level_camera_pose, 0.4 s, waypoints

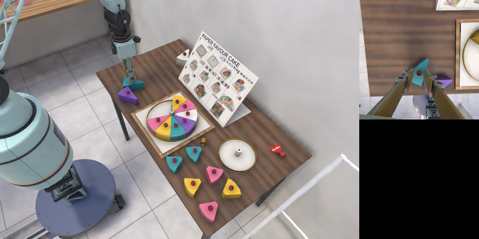R -264 877 944, 0 100 0, 41 0 -91, 38. Base. Camera 971, 0 80 60, 100 0 0
R434719486500600500541500409038 B500500500

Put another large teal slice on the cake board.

R434724486500600500541500409038
